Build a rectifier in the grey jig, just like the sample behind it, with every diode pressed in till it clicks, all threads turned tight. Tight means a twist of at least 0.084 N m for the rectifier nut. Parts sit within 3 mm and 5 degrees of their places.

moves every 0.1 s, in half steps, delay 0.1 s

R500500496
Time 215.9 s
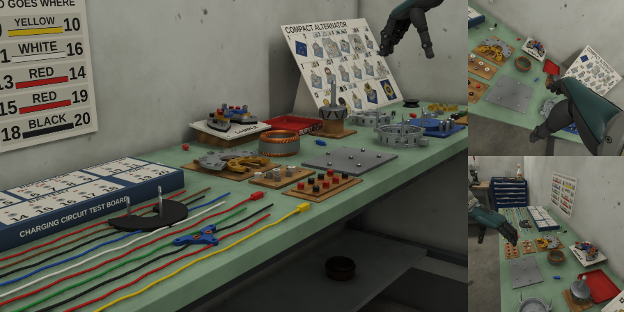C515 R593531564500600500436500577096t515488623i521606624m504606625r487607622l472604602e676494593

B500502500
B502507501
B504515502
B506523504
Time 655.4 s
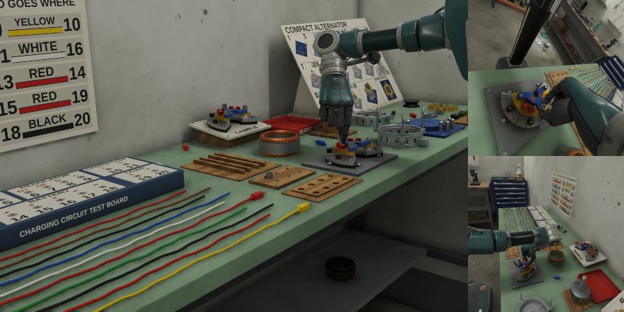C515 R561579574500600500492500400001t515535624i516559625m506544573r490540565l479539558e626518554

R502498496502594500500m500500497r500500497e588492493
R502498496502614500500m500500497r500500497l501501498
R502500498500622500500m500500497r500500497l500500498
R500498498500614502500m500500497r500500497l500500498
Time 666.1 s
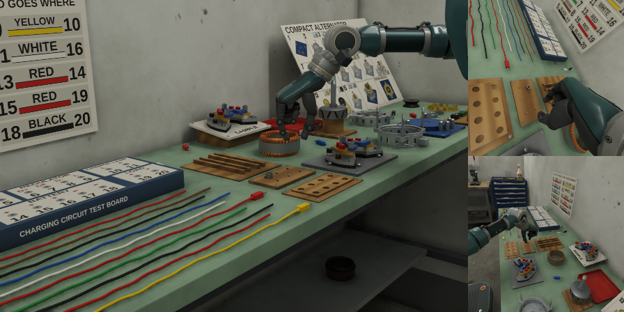C515 R530572549500600500401500489012t515528624i515566625m507543574r490540566l478539560e637524551

R468498472500446500500
R468500472500446500500
R471502473500446500500
R473504475500446500500
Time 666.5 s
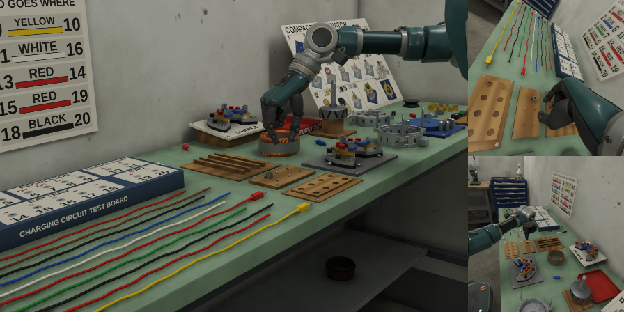C515 R524572544500600500412500452012t515528624i515566625m507543574r490540566l478539560e626526551

R475508477500446500500
R479516479500450500500
R479532479500462500500
R481542481500478500500e461512488
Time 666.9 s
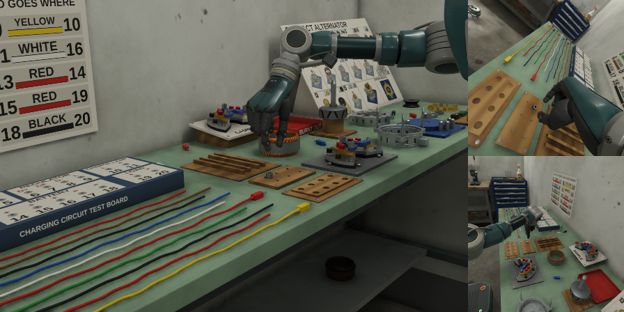C515 R518575540500600500436500423012t515528624i515566625m507543574r490540566l478539560e613528550

R489542487
R496532494
R500518496
hold
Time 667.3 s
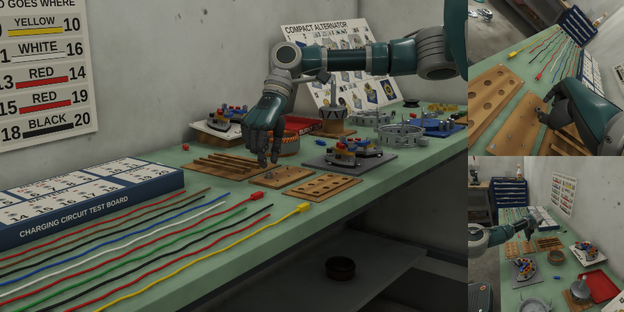C515 R516583538501600500441500419012t515528624i515566625m507543574r490540566l478539560e607531547

hold
R500500498500486502500
R500504498500472502500
R498506496500462500500
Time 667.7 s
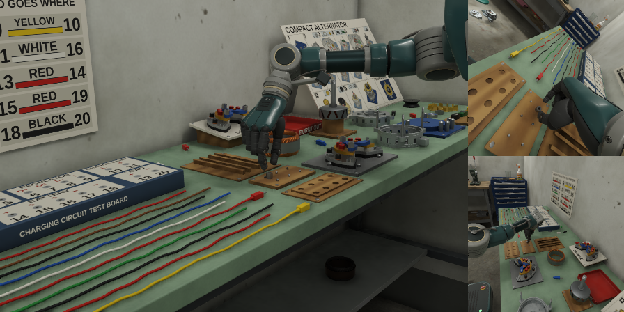C515 R516584538500600500449500414012t515528624i515566625m507543574r490540566l478539560e605531547

R500508496500454498500
R500508496500454500500
R500508498500460500500
R502516498502476500500
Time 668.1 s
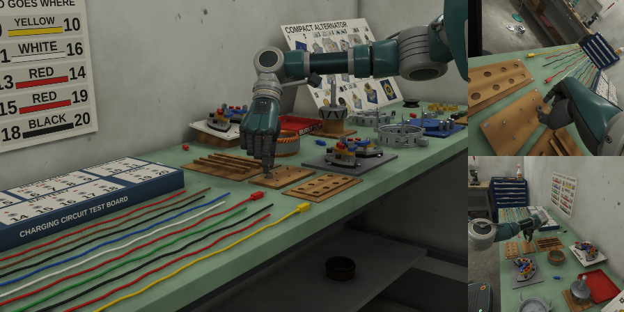C515 R516585537500600500476499403012t515528624i515566625m507543574r490540566l478539560e598530545

R502520498502490500500t500501500i500499500
R502516496t500503500i500496500
hold
Rt500503500i500496500
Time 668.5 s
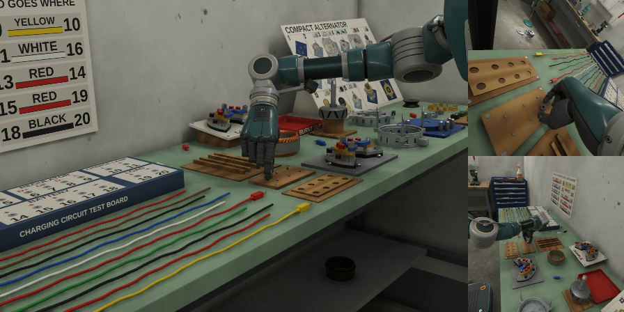C515 R516589537500600500483500401009t515530624i515564625m507543574r490540566l478539560e594531543

R500498498t500503500i500496500
Ri501496500
Rt500503500i501496500
Ri501496500
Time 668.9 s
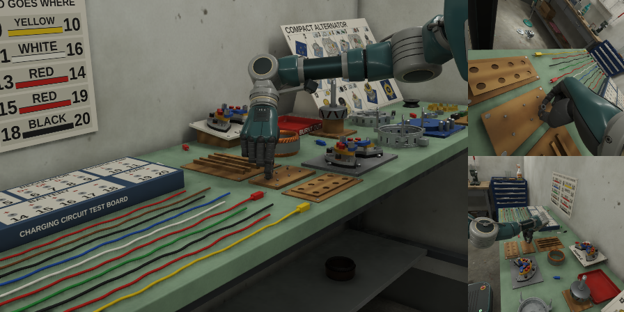C515 R516589538500600500483500401004t515533624i516559625m507543574r490540566l478539560e594531543

Rt500501500i500499500
Rt500505499i500495498m500500498r500501498l501501498
Rt501507498i501493497m500500497r500500497
Rm500500497l501501497
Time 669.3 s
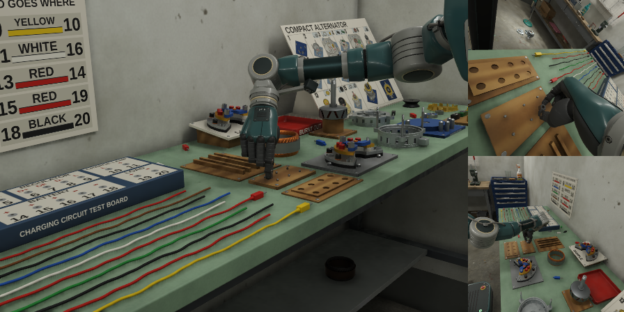C515 R516589538500600500483500401003t515533624i516558625m507544573r490540565l479539559e594531543

Rt501509498i501493498m500500497r500500497
Rt501508498m500500497r500500497l501500497
Rm500500497r500500497
R500496496t501509497i502491497m500500497r500500497l500500498
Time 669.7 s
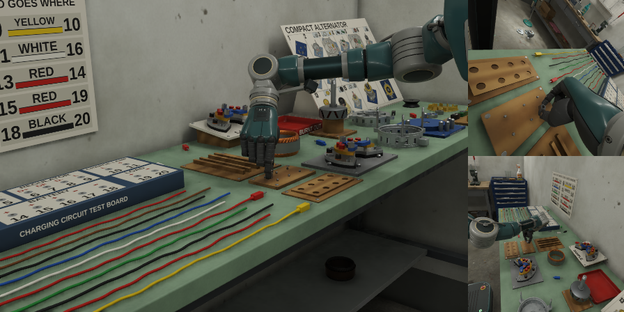C515 R516589538500600500483500401002t515534624i516558625m507544569r490540561l479540556e594531543

R500482498t501510497i502489497m500500497r500501497l500500498
R502462500m500500497l500500498
R512440505t501510497i501489496m500500497r500501498l500501498e515474519
R527430513m500500497r500501498l500501498e527468527
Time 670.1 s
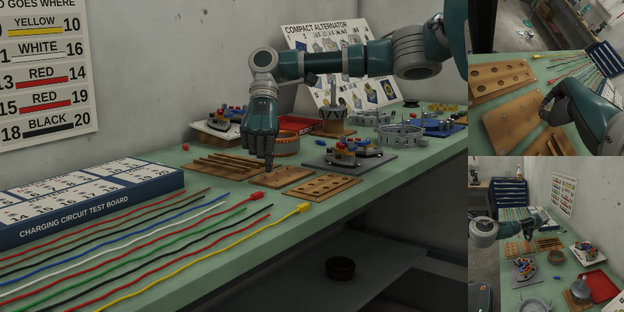C515 R516582538500600500483500401001t515535624i516558626m507544565r490541558l479540553e596528545

R551442527
R574462540m500501498r500501499l500501499
R587482548498498498500
R589494550500496498500
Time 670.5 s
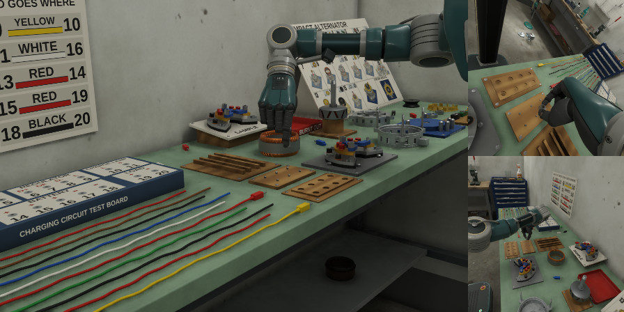C515 R531573546500600500484500401002t515534624i516558625m507545562r490542557l478541551e609524551

R589500550r499501499
R589500550500498500500
R589498552e567482509
R589498552500498498500e562478507
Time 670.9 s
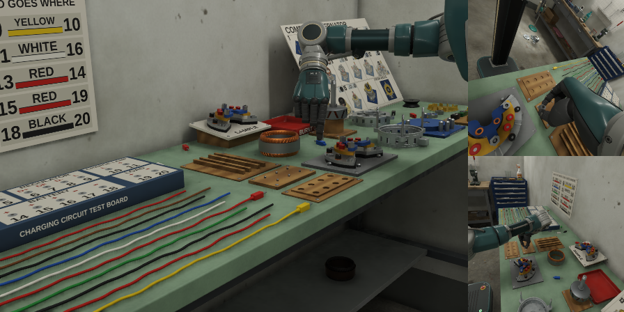C515 R550573558500600500485500401002t515534624i516558625m507545562r490543556l478542551e624522553

R591500549500498498500e560480503
R589500548
R580498546500498500500
R570500540
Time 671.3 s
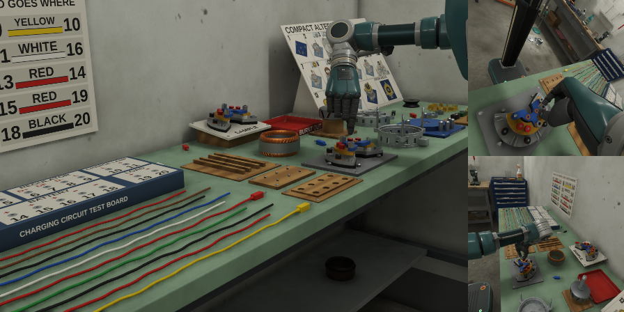C515 R566573567500600500486500401002t515534624i516558625m507545562r489543556l478542551e634518553

R549508527
R527516513
R510512503
hold
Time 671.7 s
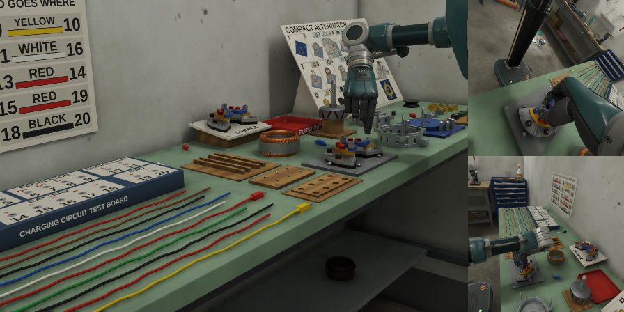C515 R576575573500600500487500401002t515534624i516558625m507545562r489543556l478542551e640517553

R500498496
hold
hold
R500504498
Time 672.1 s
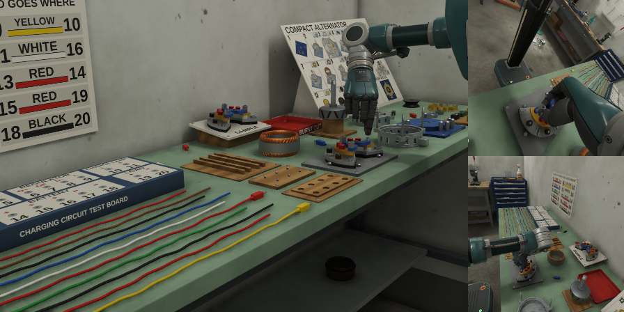C515 R576575573500600500487500401002t515534624i516558625m507545562r489543556l478542551e641517553

R498508498
R498510496
R498510496
R500508498
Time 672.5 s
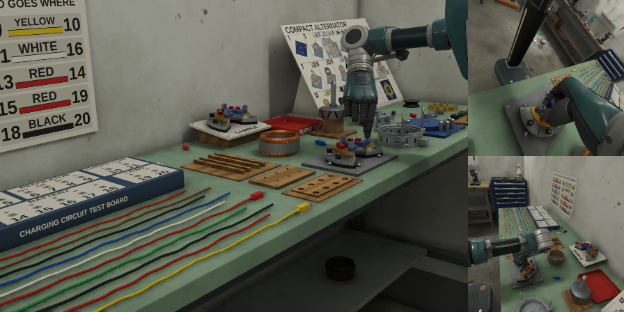C515 R575577573500600500487500401002t515535624i516557625m507545562r489543556l478542551e640518553

R502510498
hold
hold
hold
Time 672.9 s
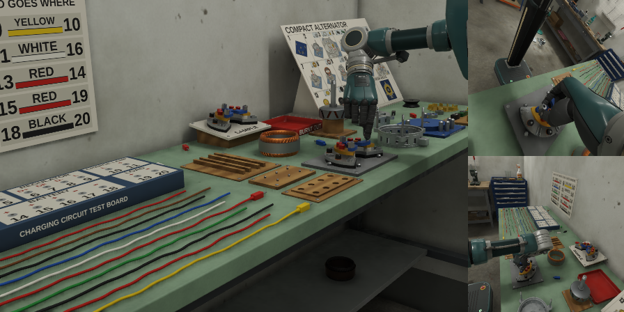C515 R575578573500600500487500401002t515535624i516558625m507545562r489543556l478542551e640518552

R500502498
R500498498
hold
R500500500
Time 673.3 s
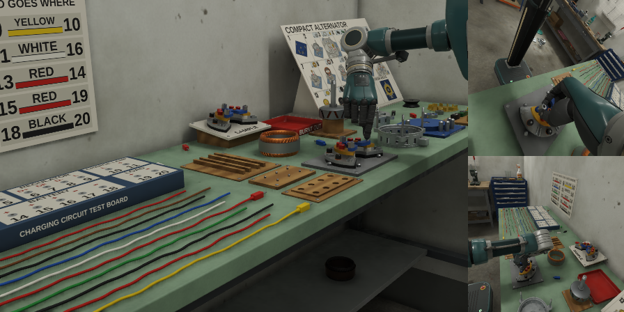C515 R575578573500600500487500401002t515535624i516558625m507545562r489543556l478542551e639518553

R500500496
hold
R500496492
hold
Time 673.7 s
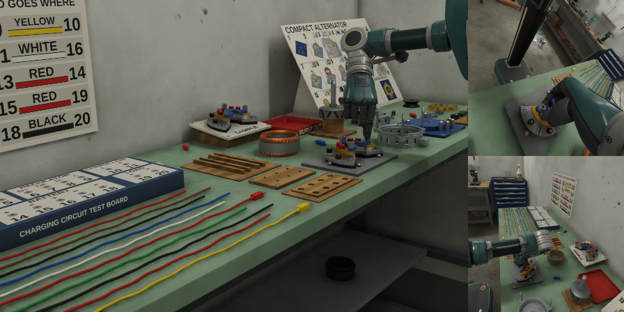C515 R575578573500600500487500401002t515534624i516557625m507545562r489543556l478542551e640518552

R502498494
R504498496
R504498498500498500500t501512496i501491497
hold
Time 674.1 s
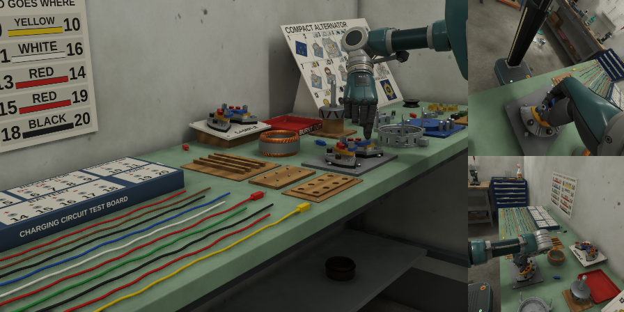C515 R576578573500600500488500401002t515534624i516557625m507545562r489543556l478542551e640518552

R500500500
hold
R498498500
R496498498
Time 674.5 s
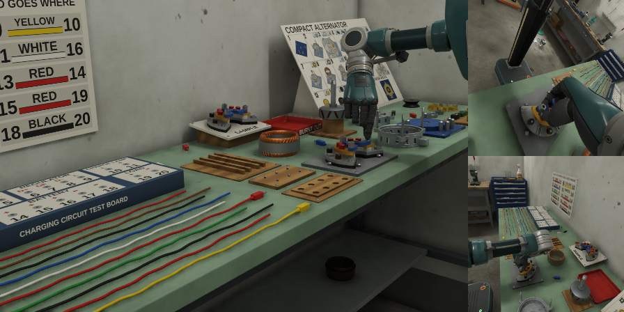C515 R575578573500600500488500401002t515535624i516558625m507545562r489543556l478542551e639518553

R498498496
R500498494
hold
R502502496
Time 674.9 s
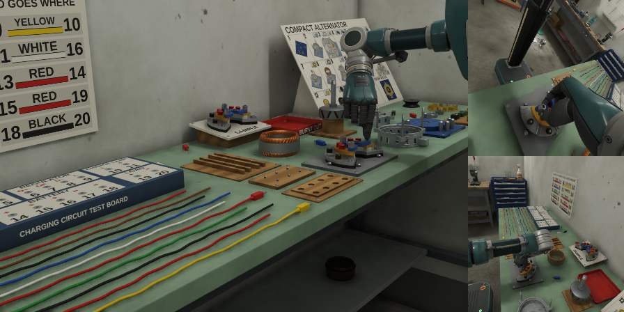C515 R575578573500600500488500401002t515535624i516558625m507545562r489543556l478542551e639518553

hold
R502502496
R502502496t502510497i501492497
Rt502506499i501496499m500500501
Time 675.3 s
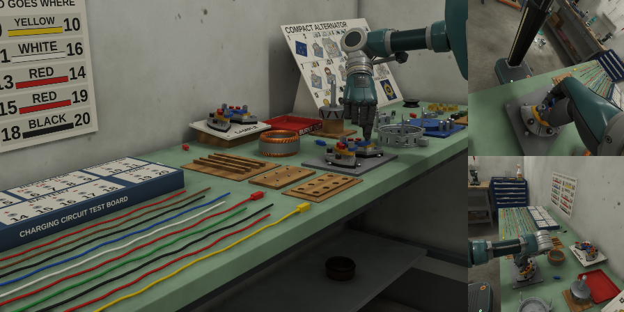C515 R575578573500600500488500401003t515533624i516558625m507545563r489543556l478542551e639519552

Rt502508498i501495499r500500501
Rt502509497i501493498
R500500496500504500500t502512496i501492497
R500498496500526500500t502513496i501490497r500501499
R502496498500552500500
R502498498502584500500t502512496i501491497e569478488
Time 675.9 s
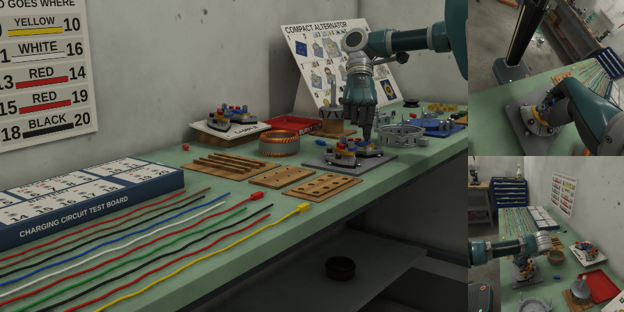C515 R575578573500600500480500402002t515534624i516557625m507545563r490543557l478542551e641519552

R502498498502608500500t504512497
R504498498502620500500
R504498498500620500500
R502496496500602502500
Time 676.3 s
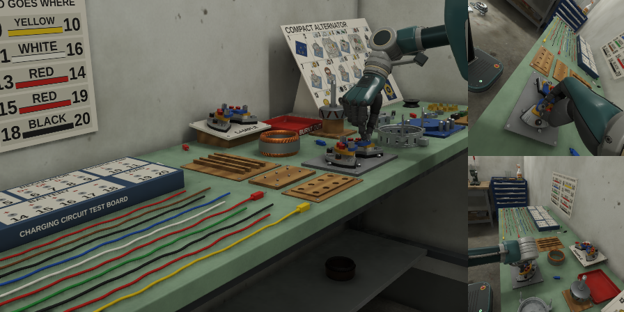C515 R575578574501600501415501448001t513535624i516557625m507545563r490543556l478542551e663509547

R502498496500584502500
R502498494502574500500
R502498494502570500500t506510497
R500498494500564502500
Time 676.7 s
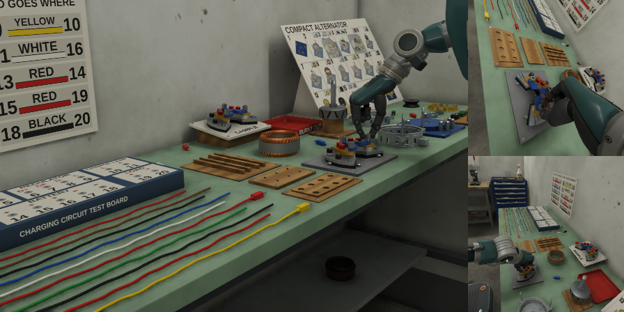C515 R576578575501600500400501501000t513536624i516558625m507545563r490543556l478542551e669503544

R500498492500562502500
R500498492500562500500
R498498492500564500500
R498498492502568500500
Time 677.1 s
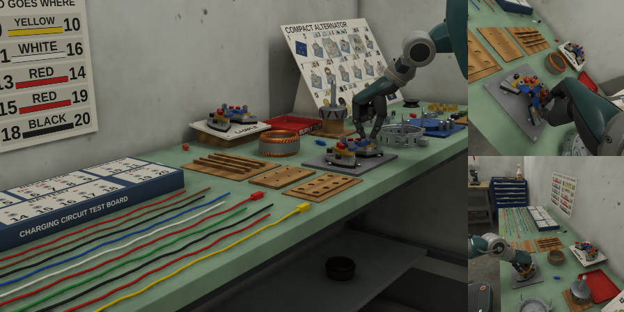C515 R576578575501600499414501550000t514536624i516558625m507545563r490543556l478542551e672501543

R498498492502572500500
R498498494502582500500
R498498494502600500500
R498498494502608500500
